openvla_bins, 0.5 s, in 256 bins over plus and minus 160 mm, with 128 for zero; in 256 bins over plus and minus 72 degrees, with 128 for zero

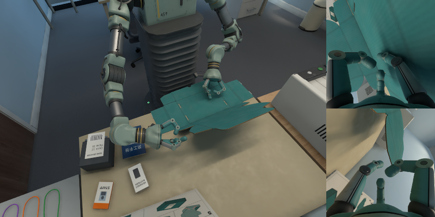R 79 117 629, 99 8 10, 13 -65 -75, 10, tips 0 0 147, 17 9 108, -16 10 108. L 254 -61 870, -10 99 3, -26 -6 96, 11, tips 0 -2 145, 16 -10 108, -16 -10 108. Base. Camera 704, -7 -58 -81

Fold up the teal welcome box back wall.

97 76 147 116 98 126 17 128 128 128 128 128 128 128 128 128 121 91 120 151 120 132 34 128 128 128 128 128 128 128 128 128 128 128 128
